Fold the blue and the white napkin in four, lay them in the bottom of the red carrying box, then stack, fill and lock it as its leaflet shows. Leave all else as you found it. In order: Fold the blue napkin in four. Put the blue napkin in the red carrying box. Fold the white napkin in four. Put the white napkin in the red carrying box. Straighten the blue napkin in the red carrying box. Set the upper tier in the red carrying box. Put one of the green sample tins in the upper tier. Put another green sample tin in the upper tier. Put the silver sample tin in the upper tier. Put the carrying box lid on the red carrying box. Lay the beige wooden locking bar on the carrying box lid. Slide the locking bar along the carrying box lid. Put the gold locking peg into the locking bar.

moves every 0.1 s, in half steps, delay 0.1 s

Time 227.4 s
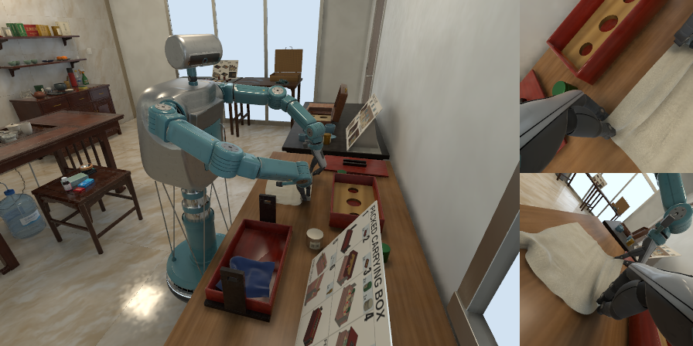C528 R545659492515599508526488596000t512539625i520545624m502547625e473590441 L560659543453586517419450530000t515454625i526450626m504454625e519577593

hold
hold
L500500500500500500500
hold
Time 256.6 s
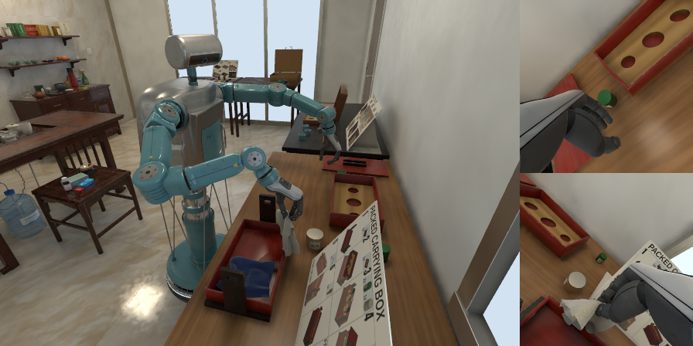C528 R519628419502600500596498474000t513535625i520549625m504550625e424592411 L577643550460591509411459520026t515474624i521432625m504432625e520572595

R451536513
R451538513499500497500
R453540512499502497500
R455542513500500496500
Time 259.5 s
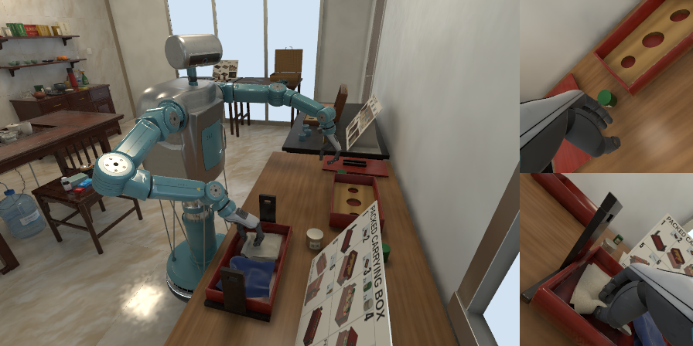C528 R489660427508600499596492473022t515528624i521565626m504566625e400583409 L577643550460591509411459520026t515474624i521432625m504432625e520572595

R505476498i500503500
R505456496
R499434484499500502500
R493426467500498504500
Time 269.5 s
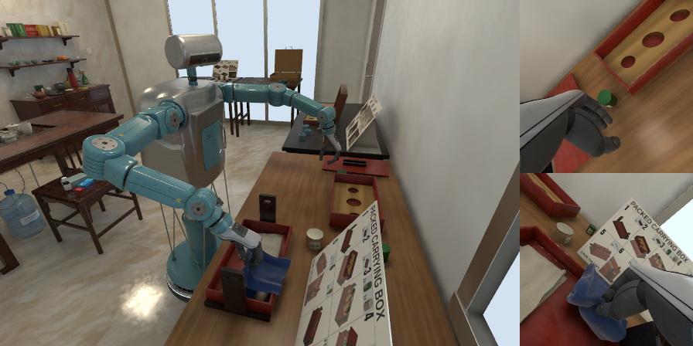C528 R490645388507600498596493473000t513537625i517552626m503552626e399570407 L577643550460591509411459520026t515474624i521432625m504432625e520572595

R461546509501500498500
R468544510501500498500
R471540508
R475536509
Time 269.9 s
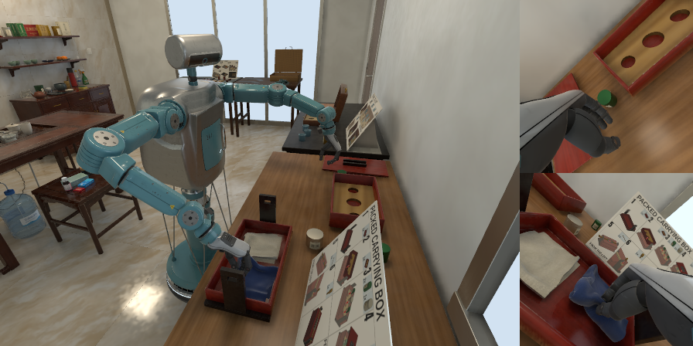C528 R482655390508600498596491473000t513537625i517552626m503552626e398566407 L577643550460591509411459520026t515474624i521432625m504432625e520572595

R478532507
R487520504
hold
hold
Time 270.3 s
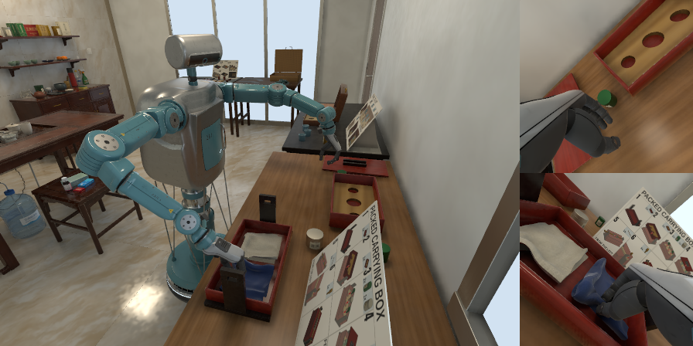C528 R479660391509600498596491473000t513537625i517552626m503552626e397568408 L577643550460591509411459520026t515474624i521432625m504432625e520572595

R499500502
hold
hold
hold
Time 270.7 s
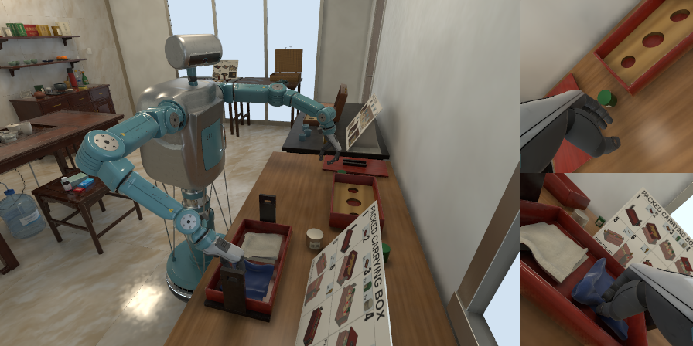C528 R478660392508600498596491473000t513537625i517552626m503552626e397567408 L577643550460591509411459520026t515474624i521432625m504432625e520572595

Rt504521492i503485494m501495497 L490500488499500497500t500506500i500494500m500494500
Rt503506497i504498499m501506499 L479498475497502492500t500507500i500493500m500493500e501478516
Rt502488499i503517500m500514499 L467496465496502487500
Rt501482499i500521500m500517500 L456494455495502484500
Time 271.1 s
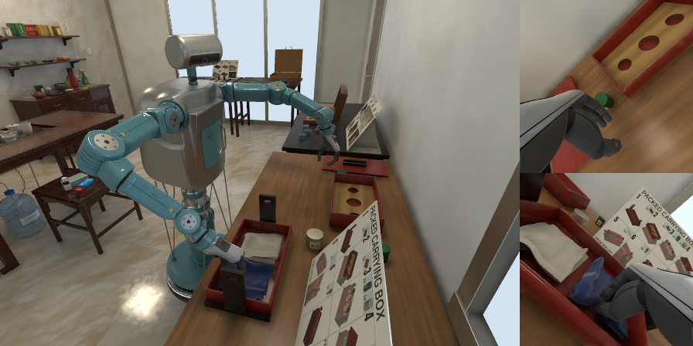C528 R478660392508600498596491473001t514538625i521552626m504555625e397567408 L575643547464593508409463521037t515479624i521427625m504427626e520570597

Rt500481500i500519500m500514500 L450494445496502482500
R501496498t500490500i500510499m500510500 L447494441494504481500
R504478497 L446496440494504481500
R507454499t500498500 L446496440494502481500e498476483
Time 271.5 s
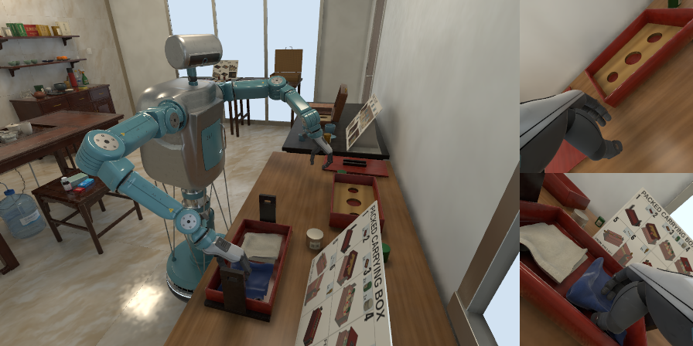C528 R479659391508600498596491473037t515520624i521573625m504573625e397567408 L565642535477597506406477524040t515480624i521426625m504425626e520564599

R519430503 L446494440494502481500
R530420511 L446494440494502481500
R553436532e504492500 L449498446496502482500
R575458550 L457498453495502484500
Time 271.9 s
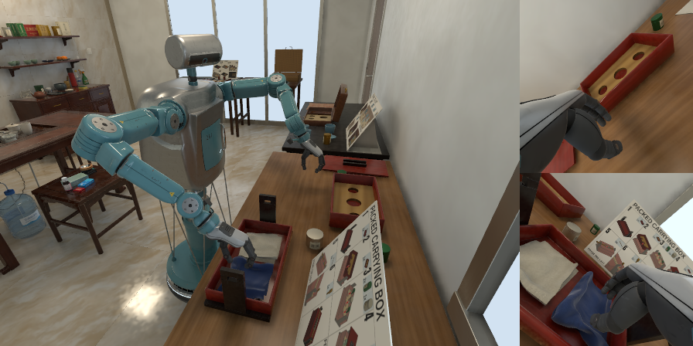C528 R483645393508600498596491473040t515519624i521574625m504574625e398557408 L554641522491600502404491527040t515480624i521426625m504425626e519561595

R585476558499500497500 L468498463498502487500
R585480558 L477498475497502492500
R584482560 L487498486
R586484560
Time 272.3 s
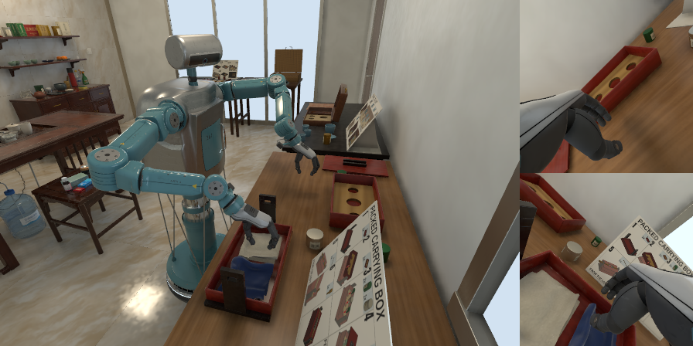C528 R501640405509600498596490473040t515519624i521574625m504574625e400578408 L548641515500600500404500528040t515480624i521426625m504425626e519561589

R589488562499500497500 L500500500500500500500
R588492564
R587494563
R587496563
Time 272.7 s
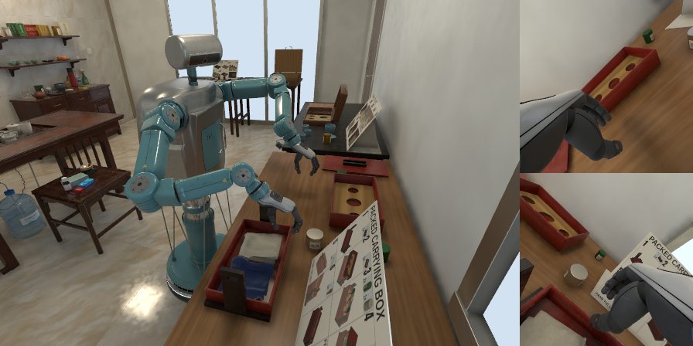C528 R519637418510599497596489473040t515519624i521574625m504574625e417601414 L547640515500600500404500528040t515480624i521426625m504425626e519561589

R587498563499500497500
R587498563
R586500560
R586500560
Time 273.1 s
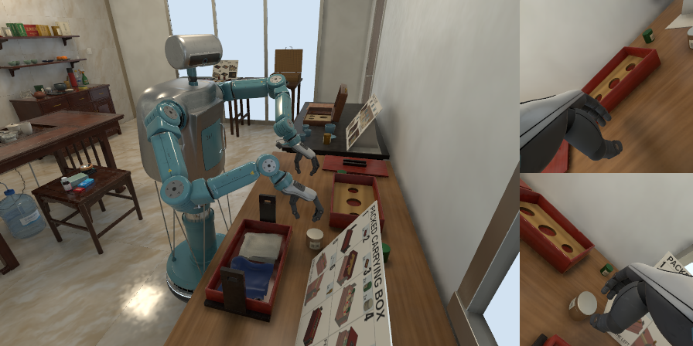C528 R538636432511599497596489473040t515519624i521574625m504574625e437609423 L547640515500600500404500528040t515480624i521426625m504425626e519561589

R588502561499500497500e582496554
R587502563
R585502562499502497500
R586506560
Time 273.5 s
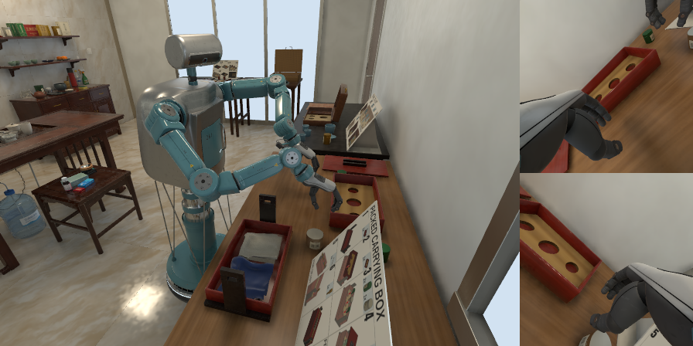C528 R556637445512599497595488473040t515519624i521574625m504574625e456609435 L547640515500600500404500528040t515480624i521426625m504425626e519561589

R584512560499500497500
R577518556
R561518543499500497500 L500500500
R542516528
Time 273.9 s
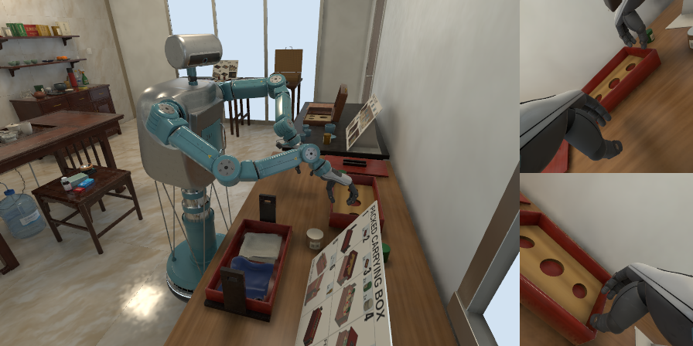C528 R573639457512599496595487473040t515519624i521574625m504574625e471604450 L547640515500600500404500528040t515480624i521426625m504425626e519561589

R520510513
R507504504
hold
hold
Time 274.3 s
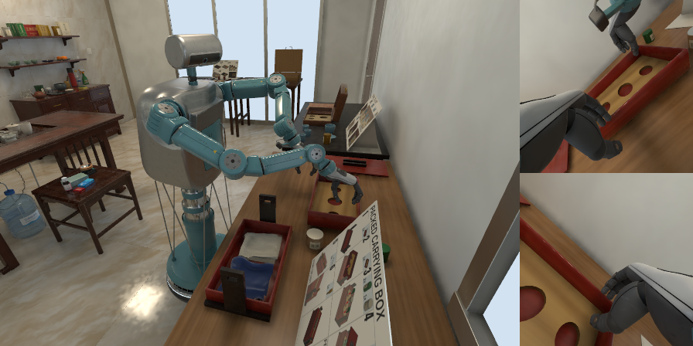C528 R577641460513599496595487473040t515519624i521574625m504574625e476601456 L547640515500600500404500528040t515480624i521426625m504425626e519561589

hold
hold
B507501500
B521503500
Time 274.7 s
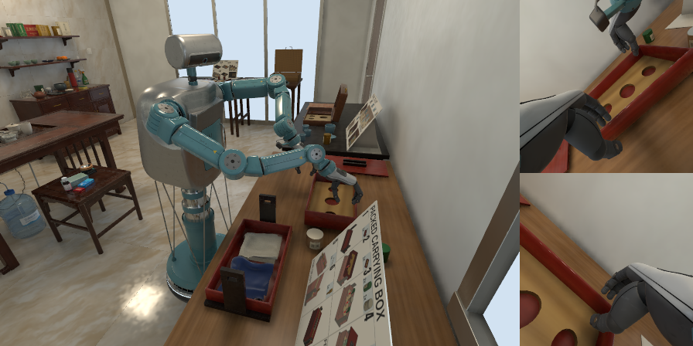C528 R577641460513599496595486473040t515519624i521574625m504574625e476601456 L547640515500600500404500528040t515480624i521426625m504425626e519561589

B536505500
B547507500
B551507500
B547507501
